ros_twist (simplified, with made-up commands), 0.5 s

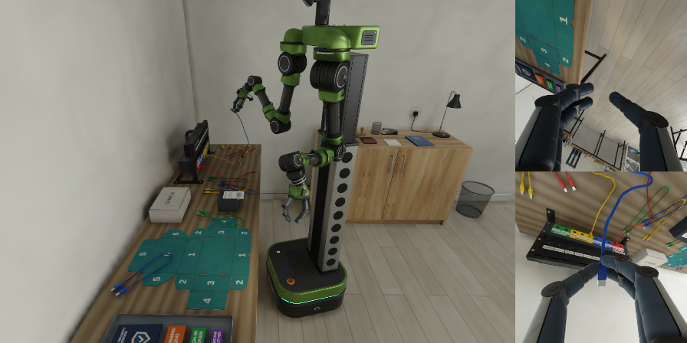R 351 -579 1186, 51 9 -85, -23 97 -3, 5, tips 0 -11 145, 12 9 145, -12 14 147. L 281 427 991, 33 34 -88, -94 6 -33, 22, tips 0 20 146, 12 -19 147, -12 -19 147. Base. Camera 637 1315 1706, -20 -86 -46, -97 23 -1

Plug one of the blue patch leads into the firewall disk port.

right_twist: {linear: {x: 0.151, y: 0.032, z: -0.164}, angular: {x: -0.01, y: 0.36, z: -0.04}}
right_gripper: {position: 0.000}
right_thumb: {thumb_x: 0.000, thumb_y: 0.000, thumb_z: 0.000}
right_index: {index_x: 0.000, index_y: 0.000, index_z: 0.000}
right_middle: {middle_x: 0.000, middle_y: 0.000, middle_z: 0.000}
left_twist: {linear: {x: 0.001, y: 0.000, z: 0.000}, angular: {x: 0.00, y: 0.00, z: 0.00}}
left_gripper: {position: 0.022}
left_thumb: {thumb_x: 0.000, thumb_y: 0.000, thumb_z: 0.000}
left_index: {index_x: 0.000, index_y: 0.000, index_z: 0.000}
left_middle: {middle_x: 0.000, middle_y: 0.000, middle_z: 0.000}
cmd_vel: {linear: {x: 0.000, y: 0.000}, angular: {z: 0.000}}
